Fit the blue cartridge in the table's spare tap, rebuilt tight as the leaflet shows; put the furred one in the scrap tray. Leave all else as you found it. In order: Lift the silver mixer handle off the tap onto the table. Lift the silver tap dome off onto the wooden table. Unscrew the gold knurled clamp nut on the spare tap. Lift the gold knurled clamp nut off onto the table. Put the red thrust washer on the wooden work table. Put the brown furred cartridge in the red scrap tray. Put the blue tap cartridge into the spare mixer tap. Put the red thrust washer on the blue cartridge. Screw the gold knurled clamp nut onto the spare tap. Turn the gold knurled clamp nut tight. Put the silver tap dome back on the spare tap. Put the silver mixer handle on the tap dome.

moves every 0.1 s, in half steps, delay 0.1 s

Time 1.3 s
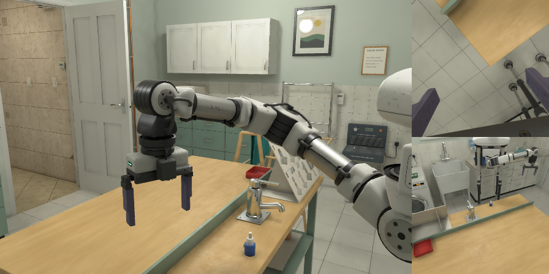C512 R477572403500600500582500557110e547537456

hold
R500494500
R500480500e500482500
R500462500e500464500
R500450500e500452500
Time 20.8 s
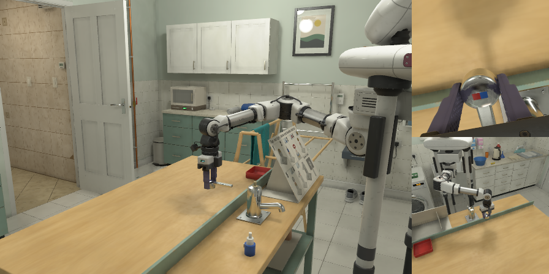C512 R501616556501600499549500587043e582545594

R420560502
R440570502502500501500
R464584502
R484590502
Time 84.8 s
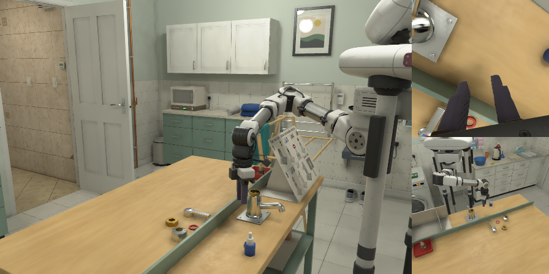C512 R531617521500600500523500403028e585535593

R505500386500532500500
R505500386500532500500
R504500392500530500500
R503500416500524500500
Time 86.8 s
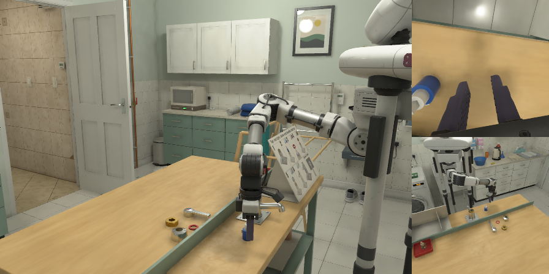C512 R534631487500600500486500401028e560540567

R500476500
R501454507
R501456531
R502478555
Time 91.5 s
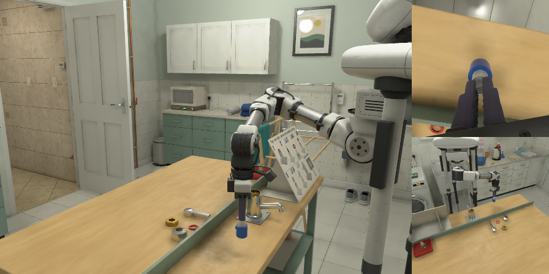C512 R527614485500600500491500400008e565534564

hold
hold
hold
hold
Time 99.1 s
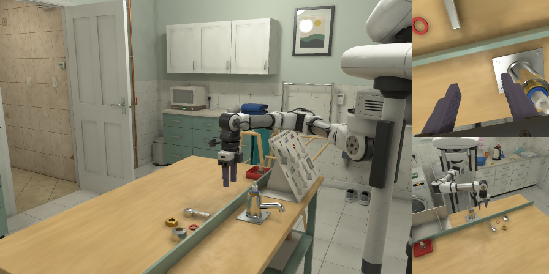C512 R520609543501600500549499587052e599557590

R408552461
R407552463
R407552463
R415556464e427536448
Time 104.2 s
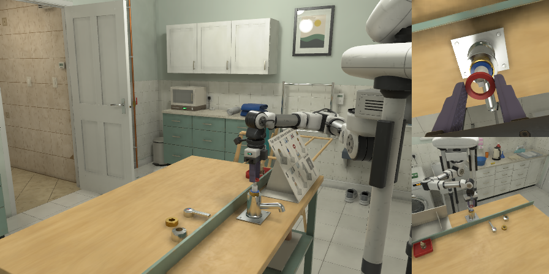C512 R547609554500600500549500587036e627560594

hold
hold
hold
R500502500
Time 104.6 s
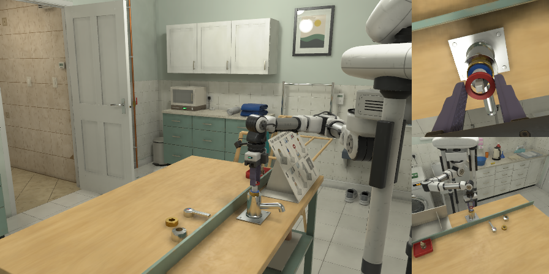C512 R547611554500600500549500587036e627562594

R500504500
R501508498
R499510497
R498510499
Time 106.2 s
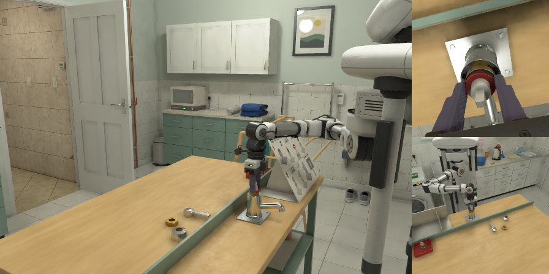C512 R547618554500600500549500587036e628565594

R500500500
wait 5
R500500500500500500516
hold
hold
hold
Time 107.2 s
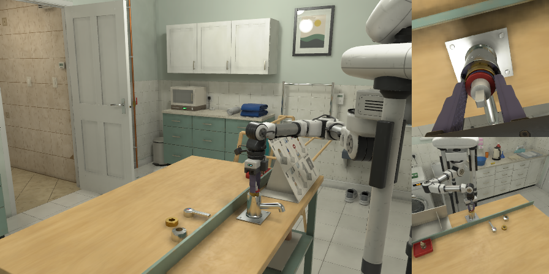C512 R547618554500600500549500587036e628565594

hold
hold
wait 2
R500488500
R500474500
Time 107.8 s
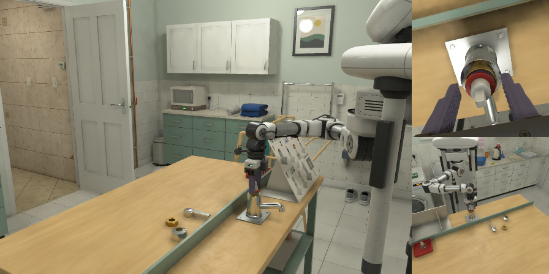C512 R547618554500600500549500587052e628565594

R500450500
R496436500500500500511
R469442495
R439462488
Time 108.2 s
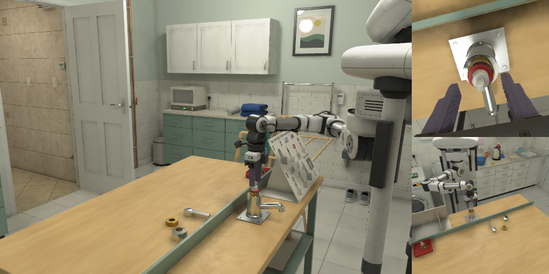C512 R547609554500600501549500587052e627560594

R411484482
R398500479
R394514477
R394524477
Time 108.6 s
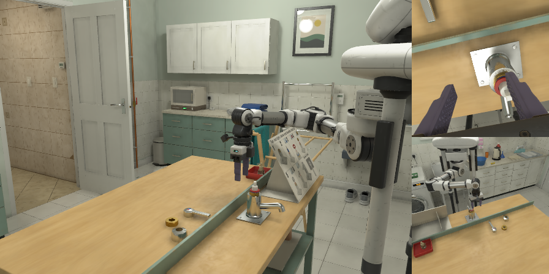C512 R531605551500600500549500587063e610556592

R396532478
R396536478
R396540478
R396540478
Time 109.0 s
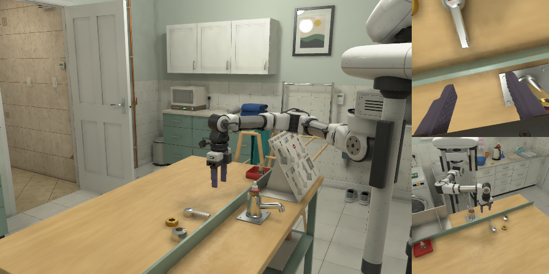C512 R510610546501600500549500587063e590558586

R398540479
R398540479
R397540480
R398542479
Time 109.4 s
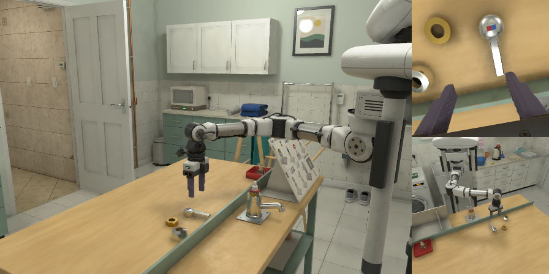C512 R488618542500600500549500587063e572561575

R408548481
R426558484
R457564494
R483560499
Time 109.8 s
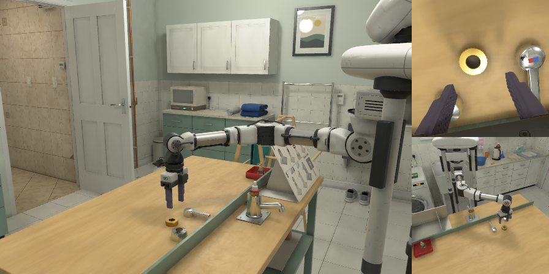C512 R470627538501600499549500587063e557565561

R497540501
hold
hold
hold
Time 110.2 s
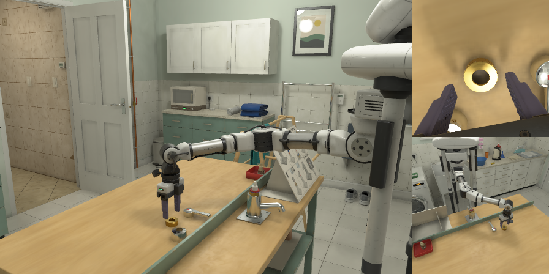C512 R468635538500600500549500587063e555569558

R501514503
R499528502
R500540500
R500540500
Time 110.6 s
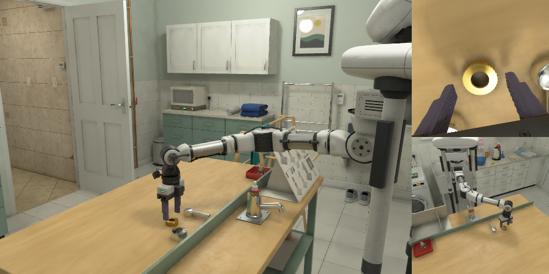C512 R468638538500600500549500587063e555571558

R500532500
R500520500
hold
hold
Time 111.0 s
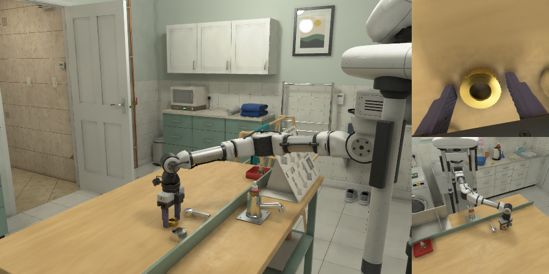C512 R467644538500600500549500587063e555574557

hold
R500500500500500500460
R500500500500500500460
R500500500500500500460
R500500500500500500460
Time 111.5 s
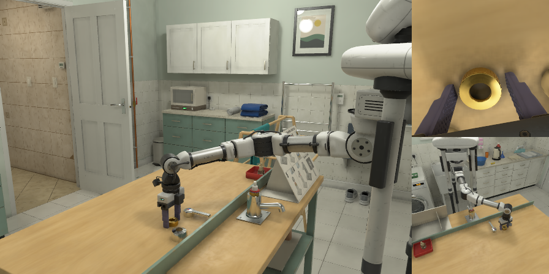C512 R467645538500600500549500587055e555574557

R500500500500500500490
R500500500500500500490
R500500500500500500490
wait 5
R500482500
R500460500
R504430502e503470512
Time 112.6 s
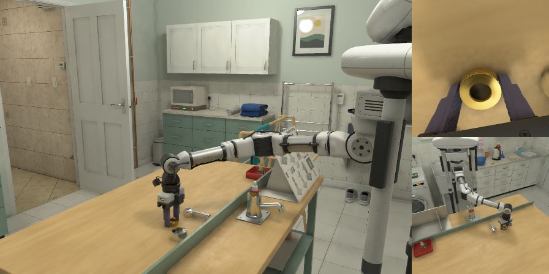C512 R468644538500600500549500587047e555574557

R514414504501498498500e512468518
R537416510501492498500e530466540
R562432512500488500500e546468558
R586450519500484500500e568472574
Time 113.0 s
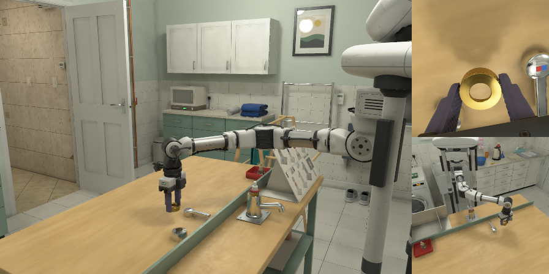C512 R471628538500600500547500588047e558567562

R598454522498482499500e575478573
R606460523499480497500
R604456522499480497500
R604460522499478497500
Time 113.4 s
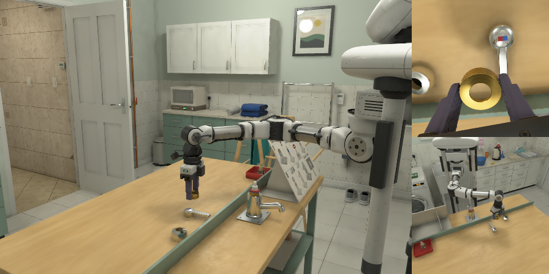C512 R490618543499600501536500593047e573562577

R606460523499478497500
R606462523498480499500
R606462523498480499500
R606466523499480497500
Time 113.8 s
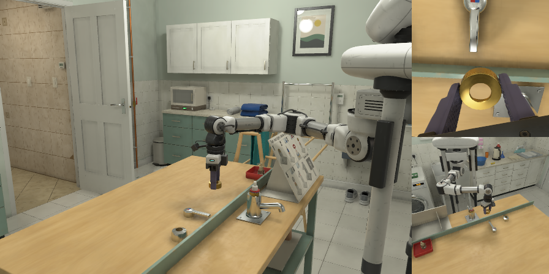C512 R511610547499600501522500598047e592558587

R607474521499480497500
R608484522498480499500e604504522
R608494524498480499500e606514517
R590512520498484499500
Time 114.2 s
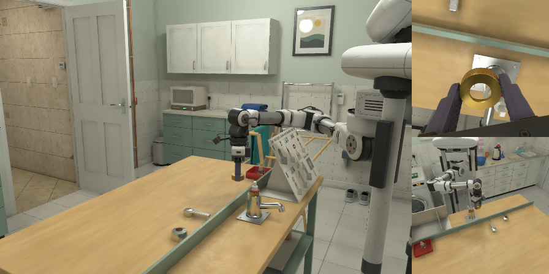C512 R533604551499600500508500600047e612556593

R564528513499488497500
R535542505
R513544501
R502536501500500500500
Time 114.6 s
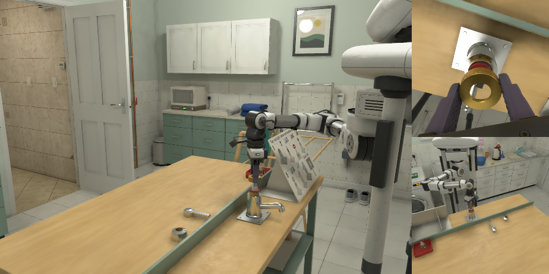C512 R547609554500600500499500600047e627561594

R500522500
hold
R498502499
hold
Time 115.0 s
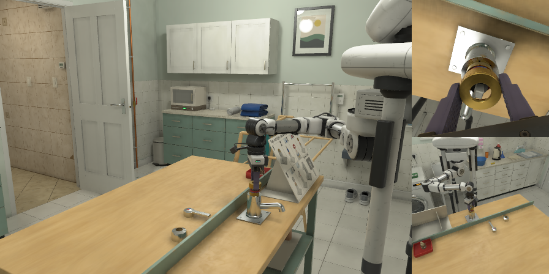C512 R547614554500600500499500600047e628563594

hold
hold
R501502498
R503506499
R503508499
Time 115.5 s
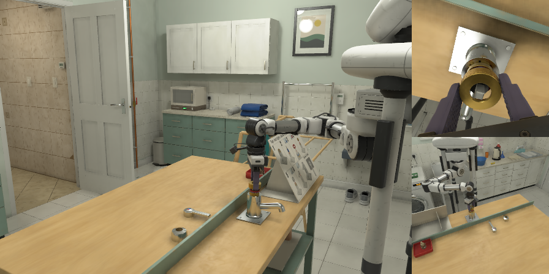C512 R547615554500600500499500600047e627563594

R500510500
R500510500
R500510500
R500510500
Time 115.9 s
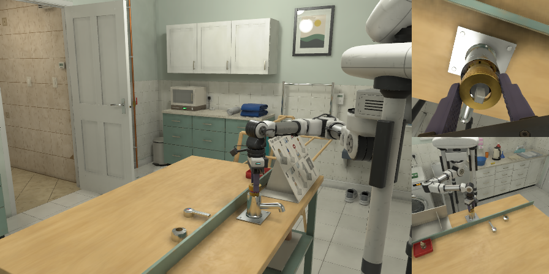C512 R547617554500600500499500600047e628564594

R500510500
R500510500
R500508500
R500508500
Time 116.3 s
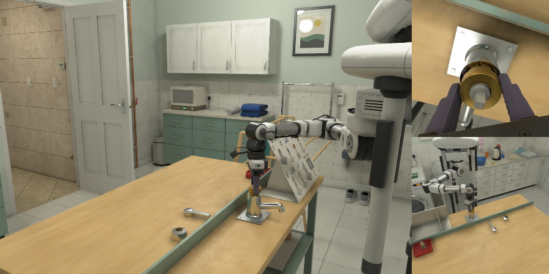C512 R547619554500600500499500600047e628565594

hold
hold
hold
R500504500500516500500
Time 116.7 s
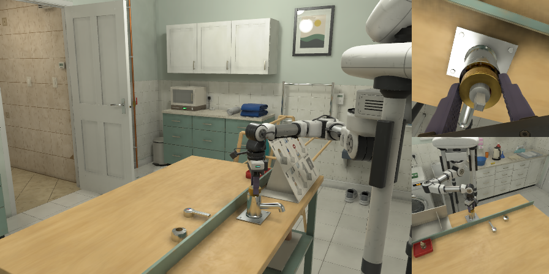C512 R547619554500600500499500600047e628565594

R500502500500536500500
R502502501500568500500e504508500
R502502501500594500500
R502502501500610500500
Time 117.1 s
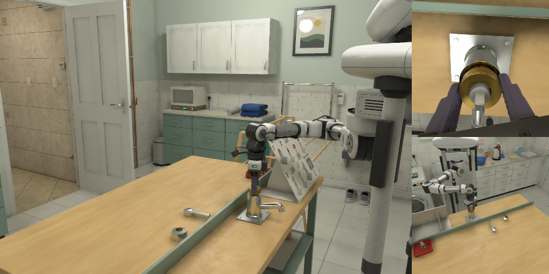C512 R547619554500600500532500595047e628566594

R500502500501612498500
R500502500501612498500e496510500
R500502500501612498500
R502502501501612498500
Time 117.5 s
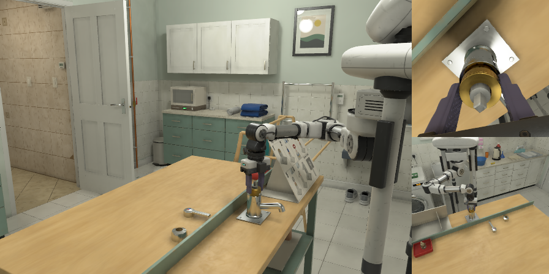C512 R547619554500600500590500544047e628567594

R502502501501612498500
R502502501501612498500e496506498
R501502498499614497500
R501502498499612497500
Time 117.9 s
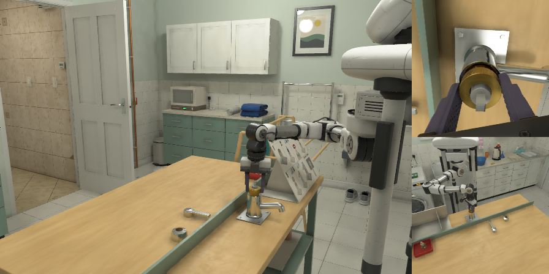C512 R547619554500600500594500467047e628568594

R501502498499612497500e500510500
R500502500499612497500
R500502500499612497500
R500502500499612497500
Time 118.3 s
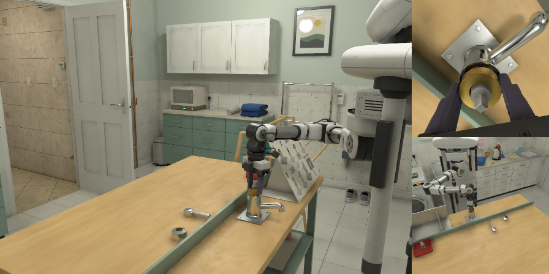C512 R547620554500600500543501410047e628569594

R501502498498612499500e503514499
R501502498498612499500
R500502500498612499500
R500502500498612499500
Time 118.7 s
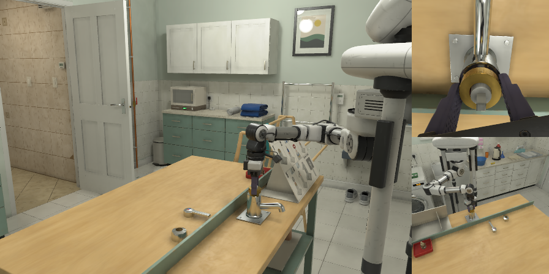C512 R547620554500600500466500406047e628571593

R500502500498612499500
R500502500498612499500e501514498
R500502500498612499500
R500502500500612500500
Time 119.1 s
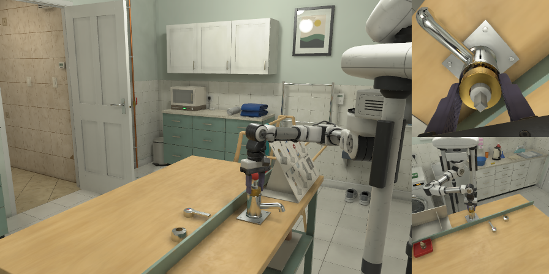C512 R547620554500600500409500458047e628572593

R500502500500612500500
R500502500500612500500e499514497
R500502500500606500500
R500502500500568500500
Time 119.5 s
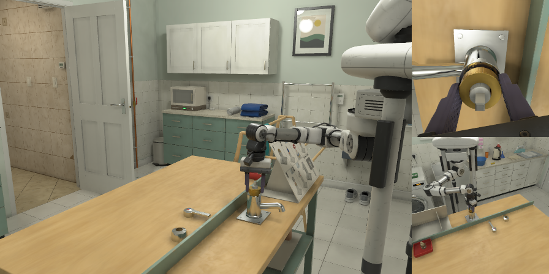C512 R547620554499600500406499535047e628574593

R500502500500528500500
hold
hold
R500502500500498500510
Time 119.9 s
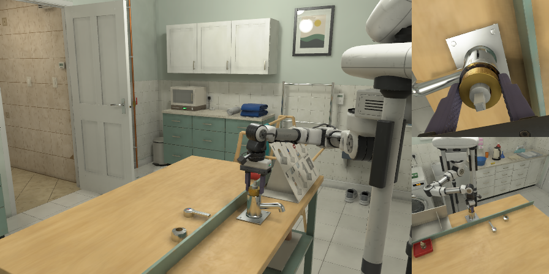C512 R547620554499600500416499554047e628575593

hold
hold
R500500500
R500498500500492500500
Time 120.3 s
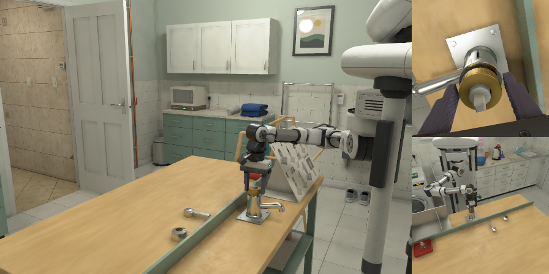C512 R547620554499600500416499554057e628575593

R500498500500456500500
R500500500500414500500
R500500500500392500500e497492501
R500500500500388500500
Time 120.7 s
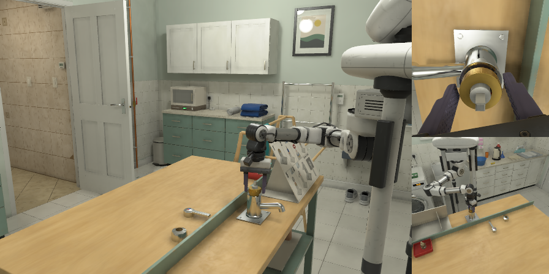C512 R547620554500600500401500517057e628574593

R500500500500386500500
R500500500499386502500
R500500500499386502500e503498499
R500500500500388500500
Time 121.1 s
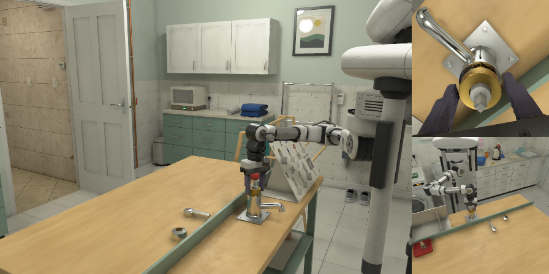C512 R547620554500600500419500441057e628572593

R500500500500388500500
R500500500500386500500
R500500500499386502500e502496501
R500500500499386502500
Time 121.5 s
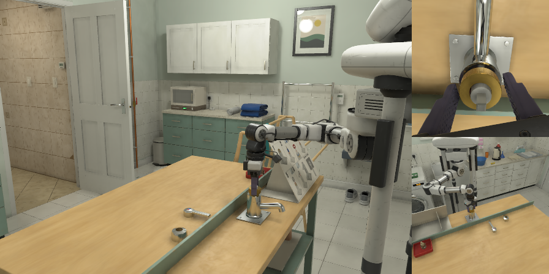C512 R547620554500600500486500401057e628570594

R500500500499386502500
R500498500500386500500e497494501
R502500501500388500500
R500500500500388500500
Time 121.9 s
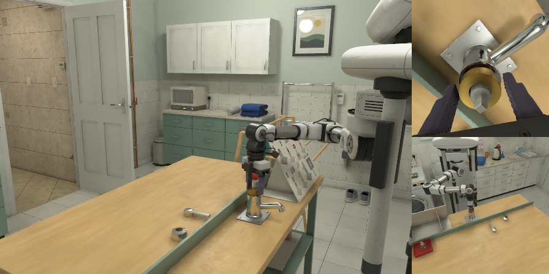C512 R547620554500600500562500421057e628569594

R500500500499386502500
R500500500499386502500
R500500500500386500500e500498500
R500500500500388500500
